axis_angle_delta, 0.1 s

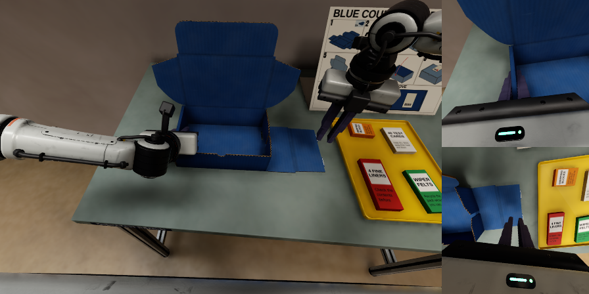R 479 -256 97, 0 1 -100, -29 -96 -1, 15. L 546 127 26, 78 -3 -62, -3 -100 0, 9. Base. Head 2 54. Camera 142 1 498, 59 2 -81, 3 -100 0

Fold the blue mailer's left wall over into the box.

right position: 0.1 -2.8 -2.8; rotation: -0.03 0.03 1.00 15.0; gripper: 0.0
left position: -0.2 0.2 -1.0; rotation: 0.14 -0.99 -0.10 0.9; gripper: 0.8
base: 0.0 0.0 0.0
head: 0.1 -0.2
